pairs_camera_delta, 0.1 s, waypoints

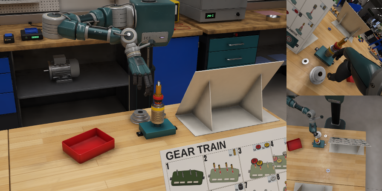R 0 -25 1443, -1 92 40, 47 36 -81, 57, tips 15 12 124, 23 84 126, 6 84 125, -10 40 65, -21 39 59. Base. Camera 1583, 1 -91 -41

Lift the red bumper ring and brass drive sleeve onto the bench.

position x=+11 y=-41 z=-30 rotation rx=+0.1 ry=+1.0 rz=+0.7 grip=-9 thumb thumb_x=+1 thumb_y=+9 thumb_z=-1 index index_x=+0 index_y=-5 index_z=-1 middle middle_x=+0 middle_y=-6 middle_z=-1 ring ring_x=+0 ring_y=+0 ring_z=-2 little little_x=+0 little_y=+0 little_z=-1
